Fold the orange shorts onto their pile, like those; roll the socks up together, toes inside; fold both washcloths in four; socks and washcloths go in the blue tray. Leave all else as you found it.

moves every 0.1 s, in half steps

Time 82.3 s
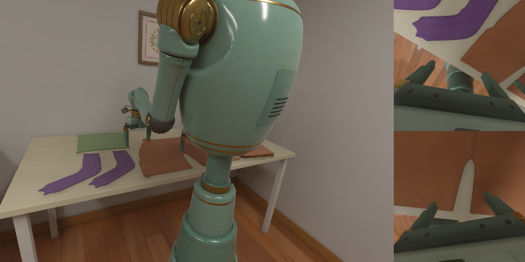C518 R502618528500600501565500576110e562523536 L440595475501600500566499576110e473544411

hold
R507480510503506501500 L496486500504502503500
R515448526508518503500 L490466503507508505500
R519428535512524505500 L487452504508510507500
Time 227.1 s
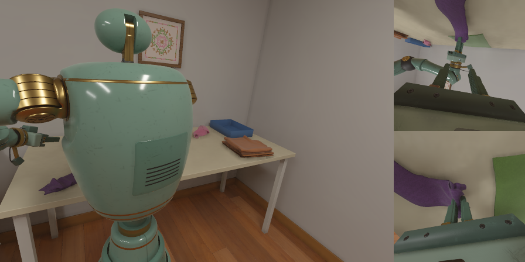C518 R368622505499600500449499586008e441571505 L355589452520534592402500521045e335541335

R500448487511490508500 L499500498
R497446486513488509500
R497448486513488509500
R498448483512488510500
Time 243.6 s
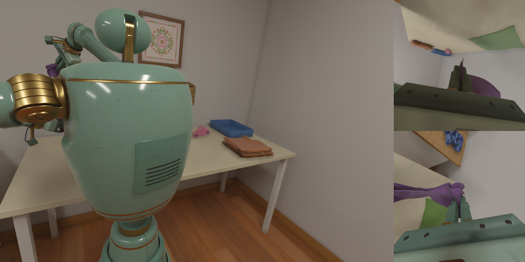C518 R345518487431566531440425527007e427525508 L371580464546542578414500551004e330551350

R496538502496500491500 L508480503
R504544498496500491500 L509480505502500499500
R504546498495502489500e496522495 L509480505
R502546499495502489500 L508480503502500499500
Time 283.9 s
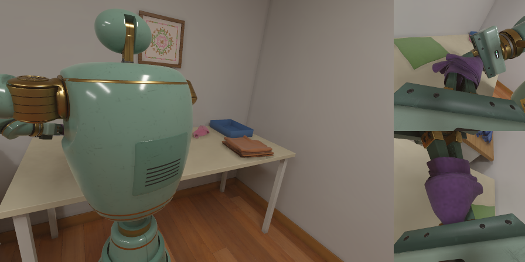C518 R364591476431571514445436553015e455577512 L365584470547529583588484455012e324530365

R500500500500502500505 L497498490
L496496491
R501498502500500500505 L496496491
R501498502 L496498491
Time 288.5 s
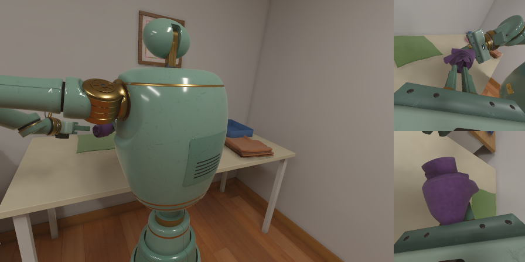C518 R394591488431571512443436551014e486577527 L386578463544529585590484459013e366522356

B484455507
B483453508
B482451508
B481450508
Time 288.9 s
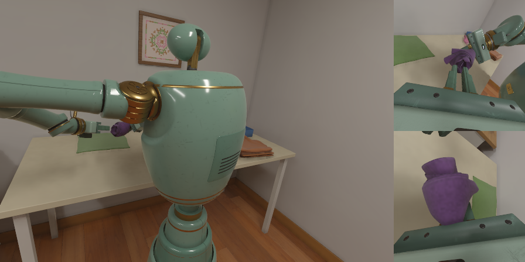C518 R414591496430571510442436550014e503577537 L407578471542529586591484462013e388522363

B481448508
B480447508
B480446508
B480445509
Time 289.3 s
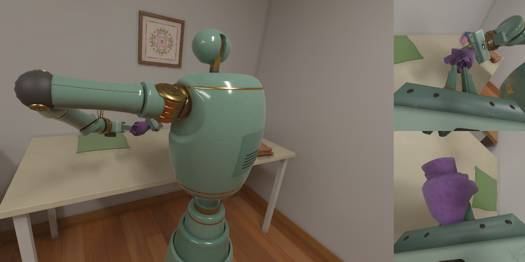C518 R432591504430571508441436549014e522577548 L425578479540529587592484463013e411522372

B479444509
B479443509
B480443509
B479443509
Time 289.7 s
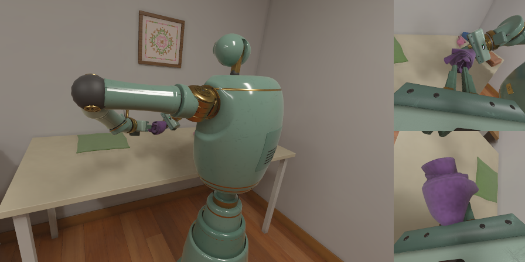C518 R456591516430571506439436547014e542577561 L450578490537529588593484466013e436522382

B479444508
B480445508
B480445509
B480446509
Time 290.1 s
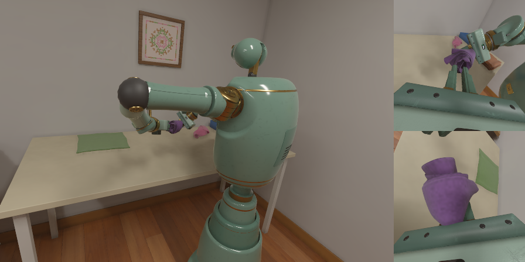C518 R477591526430571504438436545014e562577574 L472578501535529589594484469013e461522392

B480446508
B480447508
B481449508
B482451508
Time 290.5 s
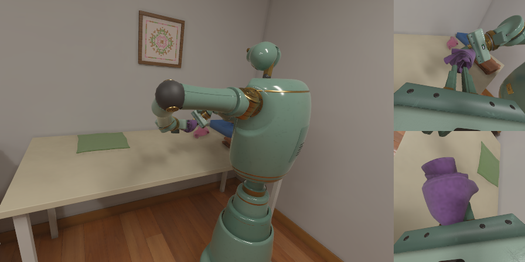C518 R497591537429571503437436544014e580577587 L492578511533529590594484471013e484522402

B483453507
B484455507
B484457507
B484459506
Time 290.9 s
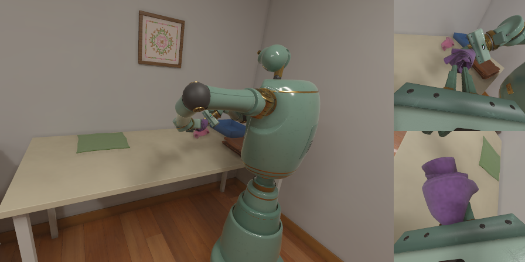C518 R513591547429571501436436542014e596577598 L509578521531529591595484473013e503522411

B486462506
B487464506
B488467505
B489470505
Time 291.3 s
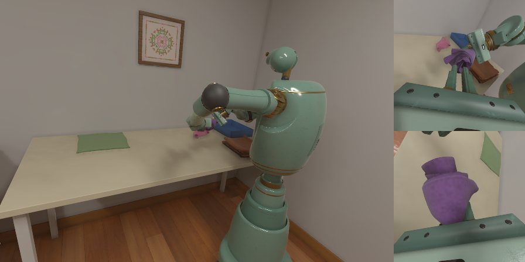C518 R526591555429571500435436541014e608577608 L523578529529529591595484475013e519522419

B489472504
B490475504
B492478503
B494482503
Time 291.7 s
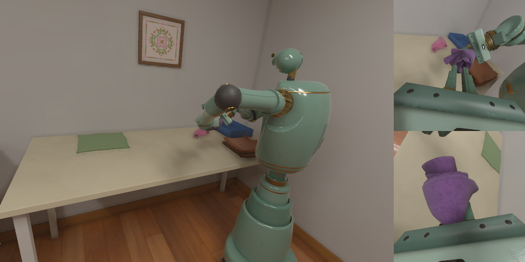C518 R536591560429571499435436541014e616577614 L532578534528529591596484476013e529522425

B495485502
B495488502
B497492501
B498495501
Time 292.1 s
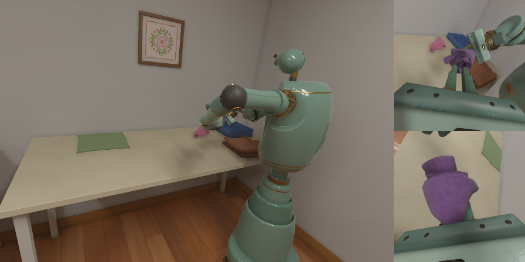C518 R540591563429571499435436540014e620577617 L537578537527529592596484477013e534522427

hold
hold
hold
hold
hold
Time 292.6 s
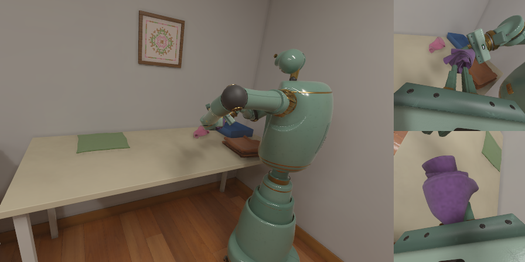C518 R540591563429571499435436540014e621577618 L537578537527529592596484477013e535522428

R515502522507490492500
R529504541513480485500
R536506551515476481500
R537506553516478483500
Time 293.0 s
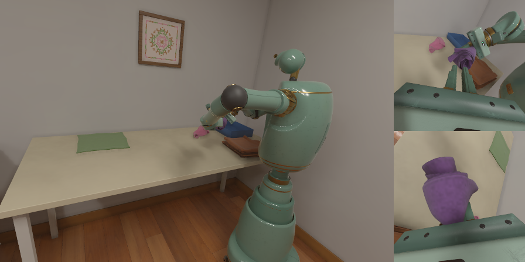C518 R545592570436577496425439527014e624573625 L537578537527529592596484477013e535522428

R536506551516478483505
R535506552515476481500
R535506552517476480500
R536504551517478480500
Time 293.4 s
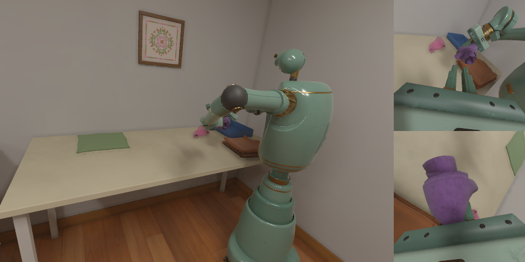C518 R553593582447585496415447506013e630566634 L537578537527529592596484477013e535522428

R536504551515478481500
R535506554515476481500
R535504554515476481500
R536504551517478480500
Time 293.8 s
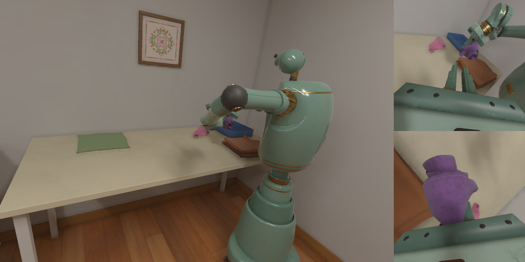C518 R560595593460592498410460485013e636560640 L537578537527529592596484477013e535522428

R535504552518478482505
R535504552515478481500
R535504554515478481500
R535504554516476483500e523488511
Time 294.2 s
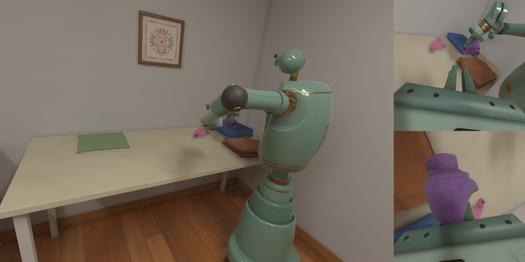C518 R568596605472596504409475466013e641555644 L537578537527529592596484477013e535522428

R531504554518476487500
R527504556518476491500
R528502557518476491500
R528500557516474492505
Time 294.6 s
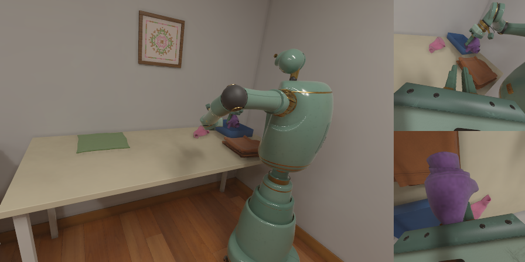C518 R574596616478597511415487449013e648553647 L537578537527529592596484477013e535522428

R526500557517474494500
R526502557519476493500
R527502556519476493500
R527502556517474494500
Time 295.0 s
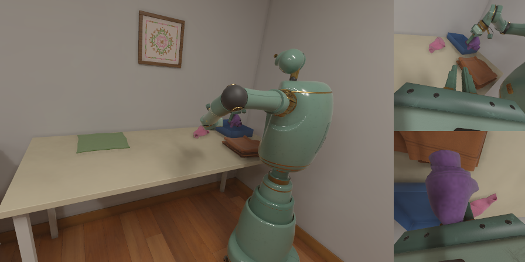C518 R580597630481596521427500431012e656551649 L537578537527529592596484477013e535522428

R526500557517474494500
R525500555517476494505
R526500557519476493500
R526500557519476493500
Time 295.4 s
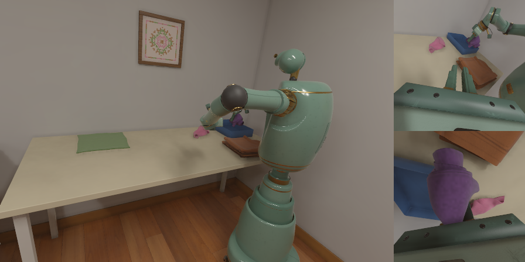C518 R585597641481594528440511421012e665550649 L537578537527529592596484477013e535522428

R526500557517474494500
R526500557517474494500
R525502555517476494500
R525500555519476493505
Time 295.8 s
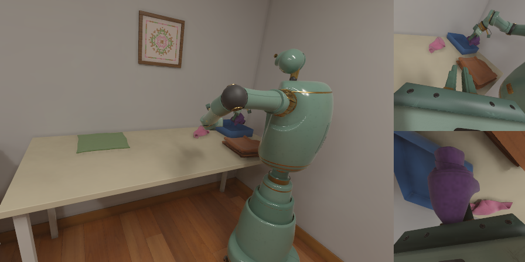C518 R591598654479590537459527413012e673548650 L537578537527529592596484477013e535522428

R526500557519474493500
R523500556517474494500
R512504552519478493500
R501510551521480492500
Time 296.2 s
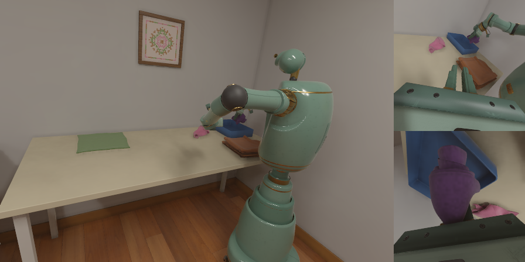C518 R595598665476586544476539411012e680546649 L537578537527529592596484477013e535522428

R493512550523480493500
R492512548523480493505
R494510547523480493500
R495510549523480493500
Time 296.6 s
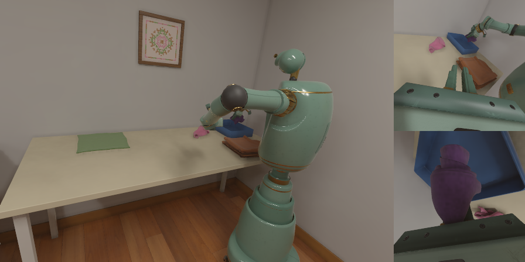C518 R594601678474579556493556417011e680547649 L537578537527529592596484477013e535522428

R493512550523480493500
R492512548523480493500
R492510548523480493500
R494510547523480493500
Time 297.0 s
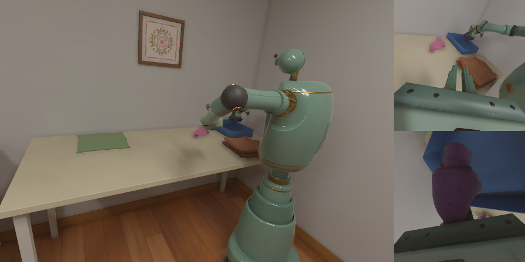C518 R592604689469570564509569429011e680549648 L537578537527529592596484477013e535522428

R494510547522482491505
R492510548522482491500
R492510546522480494500
R493510541520480495500
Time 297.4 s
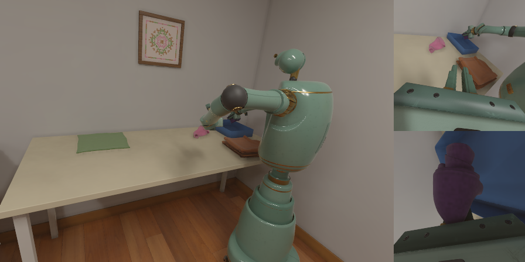C518 R591606700464561570523579443011e679550648 L537578537527529592596484477013e535522428

R497506526513488496500
hold
hold
hold
